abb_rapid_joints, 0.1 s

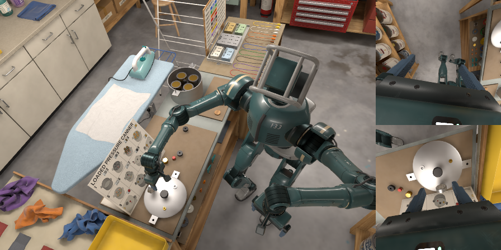R joints 81 24 -69 58 -107 100 94, 605 -208 205, 1 -1 -100, 90 44 0, 66. L joints 139 49 -117 91 -59 102 -142, 440 288 423, -1 0 -100, 0 -100 0, 110. Torso joints 389. Base. Camera 773 409 1409, -33 -51 -79, -76 65 -11
T_ROB_R: MoveAbsJ [80.9,24.2,-68.6,57.5,-107.3,99.9,94.0], vmax, fine, tool0;
T_ROB_R: g_MoveTo 65.7;
T_ROB_L: MoveAbsJ [138.7,49.4,-116.7,91.1,-59.5,101.8,-142.4], vmax, fine, tool0;
T_ROB_L: g_MoveTo 110.0;
Set_torso [389.2];
Set_base [0.0,0.0,0.0];

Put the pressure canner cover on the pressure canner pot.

T_ROB_R: MoveAbsJ [80.3,24.2,-68.8,57.5,-107.5,99.2,94.0], vmax, fine, tool0;
